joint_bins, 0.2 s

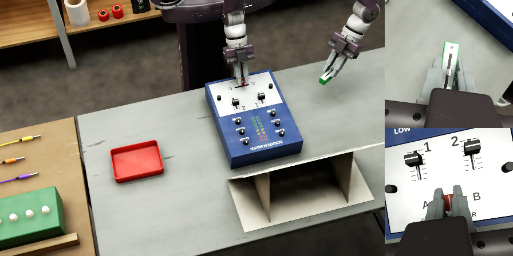R joints -44 29 32 122 43 -34 3, 367 -9 111, 54 -1 -84, -1 -100 0, 13. L joints 32 44 5 113 -117 -40 31, 441 273 150, 28 -50 -82, -87 -50 1, 21. Torso joints 820. Base. Camera 1487 -417 1492, -57 11 -81, 25 97 -4

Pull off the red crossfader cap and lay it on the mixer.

133 123 120 131 134 135 115 0 128 128 128 128 128 128 128 0 128 128 128 128
